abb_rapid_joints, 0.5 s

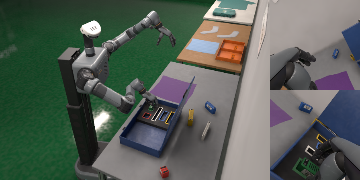R joints 63 21 -94 104 21 -94 120, 474 82 62, 9 -1 -100, 97 -24 9, 37, tips 17 20 124, 26 74 125, 6 74 125, -13 40 66. L joints 60 81 -19 117 82 -98 46, 539 277 501, 0 0 -100, -100 0 0, 96, tips 17 13 122, 29 -106 123, 6 -107 125, -18 -107 121. Torso joints 745. Base. Camera 647 -1325 1237, -17 79 -59, 98 20 -2
T_ROB_R: MoveAbsJ [62.7,21.0,-94.2,104.2,21.0,-93.9,120.2], vmax, fine, tool0;
T_ROB_R: g_MoveTo 37.4;
T_ROB_R: Set_thumb [17.1,19.8,123.7];
T_ROB_R: Set_index [26.0,73.7,124.8];
T_ROB_R: Set_middle [5.6,73.8,124.7];
T_ROB_R: Set_ring [-13.1,40.3,66.3];
T_ROB_L: MoveAbsJ [60.4,81.0,-18.7,116.9,81.9,-97.7,46.4], vmax, fine, tool0;
T_ROB_L: g_MoveTo 96.0;
T_ROB_L: Set_thumb [16.9,12.7,121.9];
T_ROB_L: Set_index [29.1,-106.0,123.5];
T_ROB_L: Set_middle [5.6,-106.9,124.6];
T_ROB_L: Set_ring [-18.0,-107.0,121.0];
Set_torso [744.9];
Set_base [0.0,0.0,0.0];

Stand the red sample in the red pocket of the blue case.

T_ROB_R: MoveAbsJ [65.7,31.7,-88.5,117.7,24.8,-97.3,115.7], vmax, fine, tool0;
T_ROB_R: g_MoveTo 58.2;
T_ROB_R: Set_thumb [17.1,7.7,123.7];
T_ROB_R: Set_index [27.0,86.0,124.8];
T_ROB_R: Set_middle [5.6,86.1,124.7];
T_ROB_R: Set_ring [-13.2,40.3,66.3];
T_ROB_L: MoveAbsJ [60.9,80.7,-19.0,116.9,81.7,-97.9,46.6], vmax, fine, tool0;
